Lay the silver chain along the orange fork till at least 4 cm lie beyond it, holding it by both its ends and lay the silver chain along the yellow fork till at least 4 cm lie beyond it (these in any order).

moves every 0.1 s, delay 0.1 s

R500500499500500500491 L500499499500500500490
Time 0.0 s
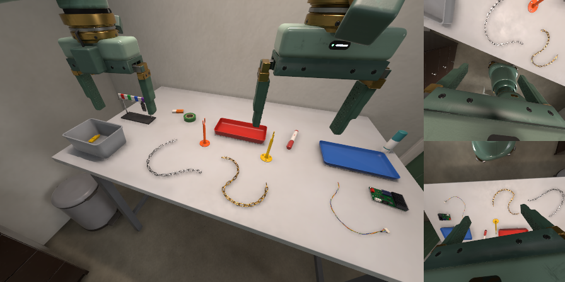C541 R536535299501600499401501516110e599493265 L457540324500600500599500485110e398502285

R495504503500503500500 L501503505500502500500
R487511510500506500487 L501510514500504499490
R478520518500511501500 L502518525501507499500
R471526524500515501492 L502523533501509498491
R468530525500517501500 L504525535502511498500
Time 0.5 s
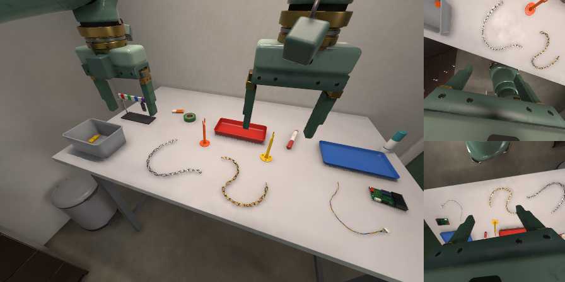C541 R530541305500600499404500527084e595495270 L457545332501600500597499478082e400505288

R468531525501518501491 L503526535502511498491
R469530524501518502500 L503526534502511498500
R471529523501518502492 L503526533502512498491
R473529521500518502500 L504525530503512498500
R474528520500518502491 L503525528503512498491
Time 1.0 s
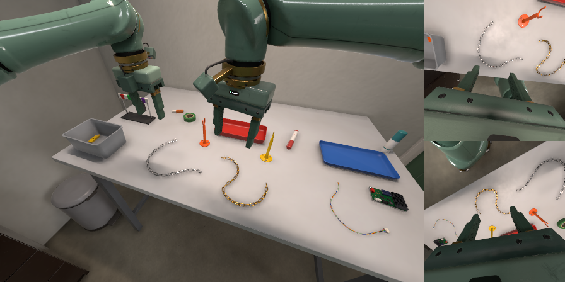C541 R512558318498600499419499559067e577507283 L459561351505600502590496456064e407519299

R476527519501518501500 L503524526503511498500
R477526517501518501492 L503523525503511498491
R479525516500518502500 L503522523503512498500
R481525515500518502491 L502522521503512499492
R483524513500519501500 L503522519503511499500
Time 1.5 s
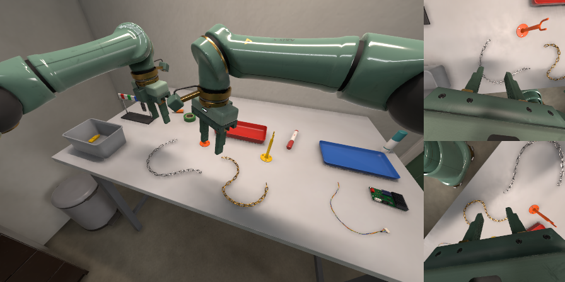C541 R501572328496600499443498582041e564517288 L460573364508600504578496438038e414529304

R485523511500519501495 L503521517503511498493
R486522510500518502500 L502521515503512498500
R488522509500518502500 L502520514503512499500
R490521508500518501500 L503519512504511499500
R492520506500518501500 L502518509504511499500
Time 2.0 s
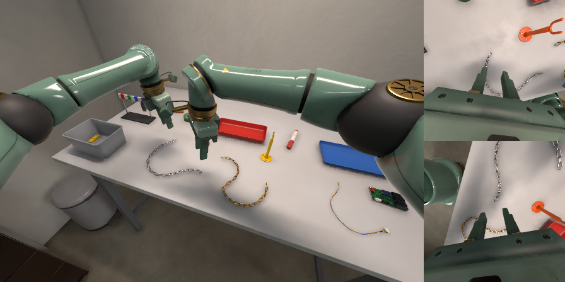C541 R494584333494600500473499596036e556526290 L461584372512599506564497423031e419537307

R493519504500518502500 L501518507503511499500
R495519503499518502500 L502518505503511499500
R497516502499515501500 L502515503503510498500
R498511501499512501500 L501511501502508499500
R499506499500507501500 L500506500502505500500
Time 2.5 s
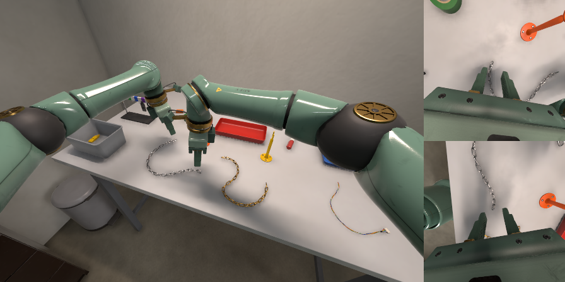C541 R491593335492600500502500600036e553533291 L462593375515599508548499412031e420543307

L501501500501502500500
hold
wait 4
L500499499
R500499499500501500500
hold
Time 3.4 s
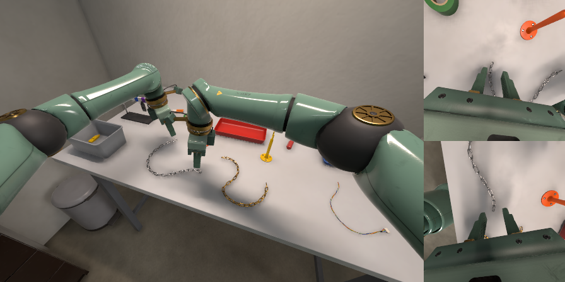C541 R491594335491600500504500600036e554533291 L462594375515599508547500412031e419544307

hold
R500500499 L500500500
R499508498 L499508502
R498517496 L499517505500499500500
R498524496 L499524505
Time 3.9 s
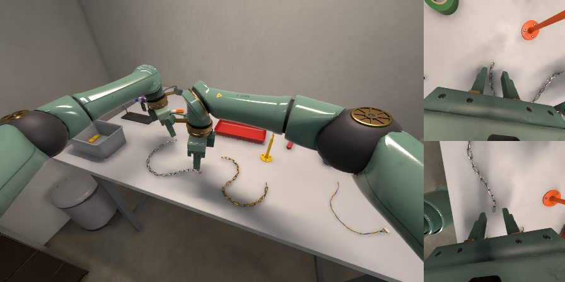C541 R491596334491600500505500600036e554534291 L462596376515599508547500412031e420544307

R499526498 L500525503
R499521498 L501521501
R499514499 L501514500
R500506500 L501506499
R500502499500499499500
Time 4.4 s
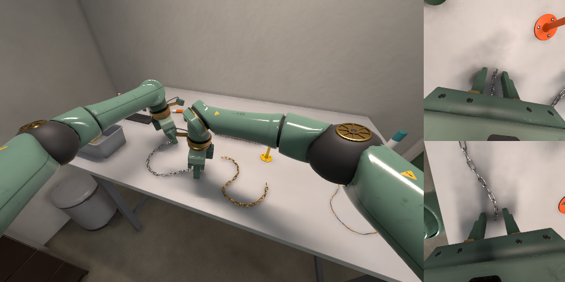C541 R491606334491600500505500600036e553541291 L462606377515599508548500412031e423550307

L500500500
R500501499500500500464 L500500500500500500468
hold
hold
hold
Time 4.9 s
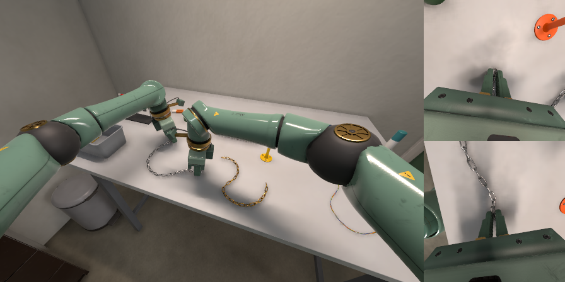C541 R491607333492600500505500600008e553541291 L462606377515599508548500412008e423550307

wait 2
R499487500 L500486500
R500473500 L500472500500499499500
R503461496501501500500 L500461499500493499500
R505459491501502500500 L500460498499486498500
R509465486501502501500 L500466499498482498500
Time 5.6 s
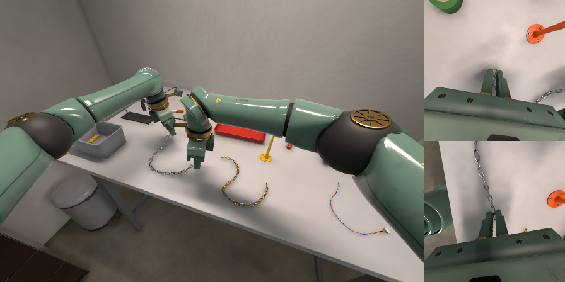C541 R492593332491600502506499600008e557532291 L462593377516598510556499417008e421544307

R511473483500502501500e524486499 L500474500497481497500e499482500
R514477481500502501500e526489499 L501478500497481497500
R517478480500503500500 L501478499497481497500
R521480480500503500500 L502480499497481497500
R524481482500503500500 L503480500497481497500
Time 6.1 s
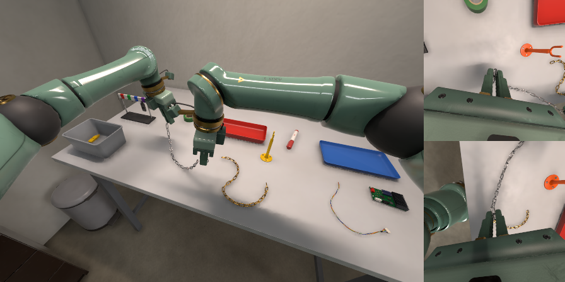C541 R500580322490599504511497599008e571524290 L463581377518598511581492442008e420536307

R528482484501502500500 L505482499497481497500
R531484487501502500500 L506483499498482497500
R535485489500502501500 L507485499498482497500
R538486491500503501500 L508486500497481497500
R541487494500503500500 L509488500497481497500
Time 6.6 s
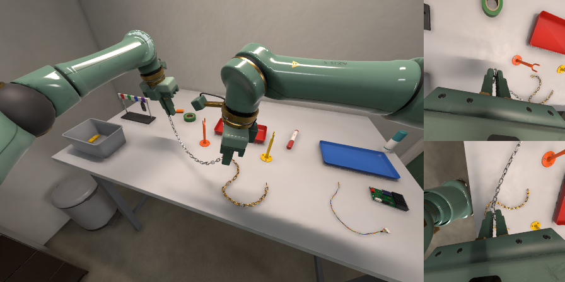C541 R514573317489599506514496599008e585520286 L465573377519597512594485470008e421532307

R541488497500503500500 L509488500497481497500
R538490501500502500500 L509490499497481497500
R534493506501502500500 L509492499497481497500
R530495511501503500500 L509495500497482496500
R527497514501503500500 L509497500497482496500
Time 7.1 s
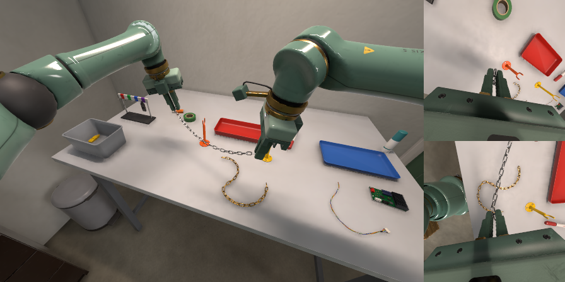C541 R535568318488599508519495598008e604518276 L471568377520597514597478508008e424527308

R525498517501502500500 L509498500497481496500
R524499518501502500500 L509498499497481496500
R523500518501503500500 L509499500497481496500
R523500518501503500500 L508499500496482496500
R522499519501503501500 L509499500496482496500e505495500
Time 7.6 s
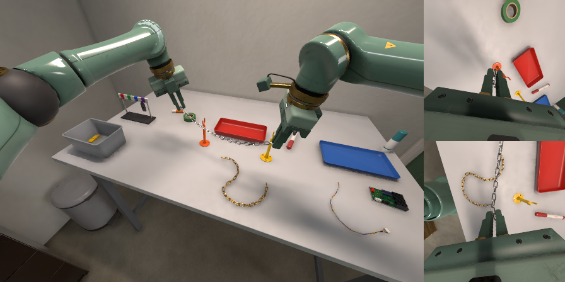C541 R548568328488599509524494597008e608519274 L475568377522596515587473542008e426526308

R522499519501503501500 L509499499497481496500e503493500
R521499519502502500500 L509499499497481497500
R520499519502502500500 L508499499497482496500
R519500519501503500500 L508500500496482496500
R518500519501503501500 L508499500496481496500
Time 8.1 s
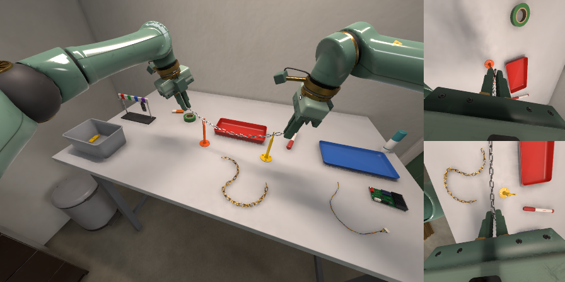C541 R559568339487599512528493596008e608520274 L480568378524596517565471570008e428524308

R515499517502502501500 L508499500496481496500
R513499514502502500500 L506499499497482496500
R510499511501502500500 L505499499497484496500
R507499509501502500500 L503499499497487496500
R505499506 L503499499498490497500
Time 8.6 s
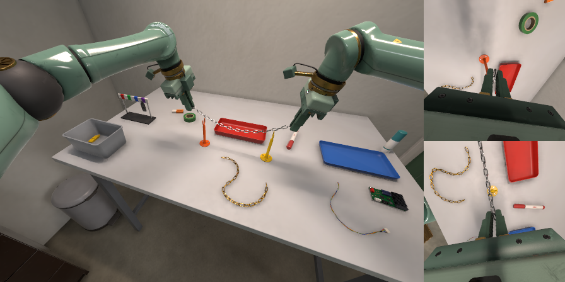C541 R565568346487598514532491594008e607521275 L483568378525595518538473588008e430523308

R504499504501501500500 L502499499499493498500
hold
L500499500500499500500
hold
hold
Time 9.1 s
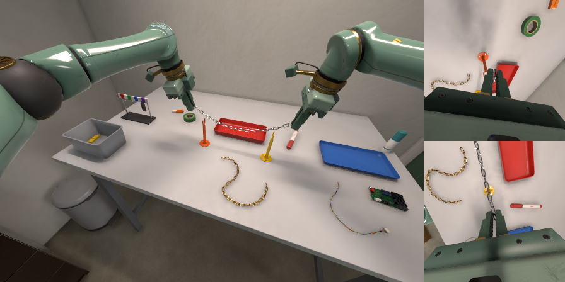C541 R566568347487598515533490594008e607521275 L484568378525595519532473591008e430523308

hold
hold
hold
hold
hold
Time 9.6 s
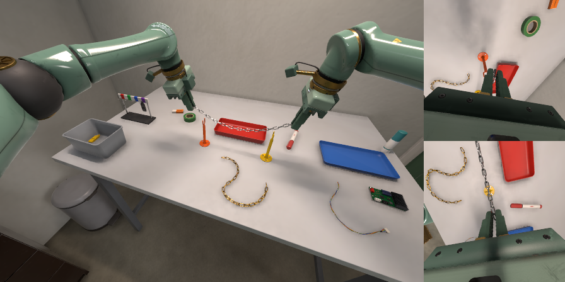C541 R566568347487598515533490594008e607521275 L484568378525595519532473591008e430523308

hold
R500504499 L499503499
R500508499 L499508499
R500513498 L500513499
R500515498 L500515499
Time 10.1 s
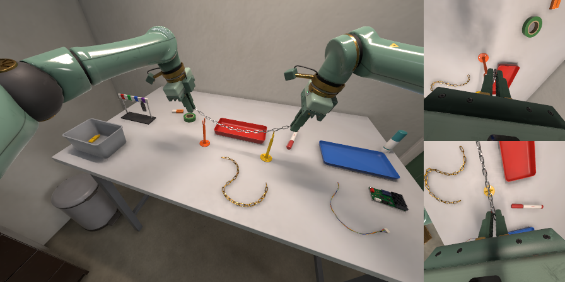C541 R566570347487598515533490594008e607522275 L484570378525595519532473591008e429524308

R500517499 L500517499
R501518499 L499518499
R501519499 L498519500
R500520498 L497520500
R496522500 L500522499
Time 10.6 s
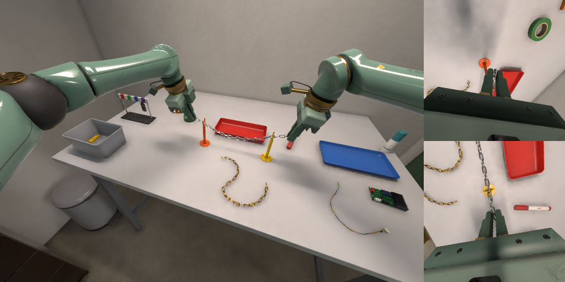C541 R566581347487598515533490594008e609528275 L483581378525595519532473591008e427529309

R493523502 L503524498
R491518503 L506520497e502506501
R492512502 L507513496
R495506501 L505505497500500500500
hold
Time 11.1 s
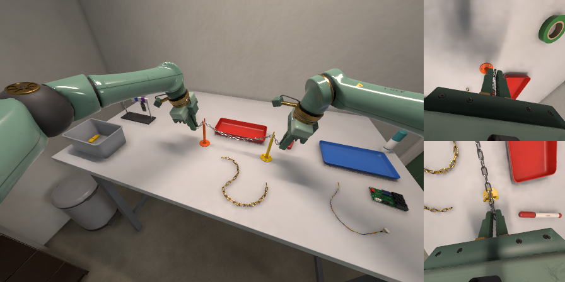C541 R563590348486598515533490594008e607532277 L485590377525595519532473591008e428533309

hold
R500499499
hold
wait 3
R500499499500500500528 L500499499500500500528
hold
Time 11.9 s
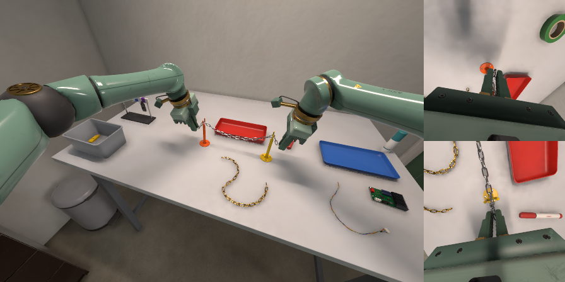C541 R563590348486598515533490594011e607532277 L486590377525595519532473591023e428533309

hold
hold
hold
R504493498 L495493500
R511484495 L487484502
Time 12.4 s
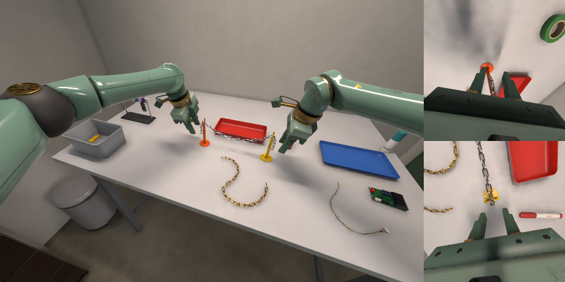C541 R563589348487598515533490594036e607532277 L485589377525595519532474591036e428532309

R516470492 L482471502
R517460491 L480461500
R515454491 L482454499
R512453492 L484453499
R509458495 L489460498
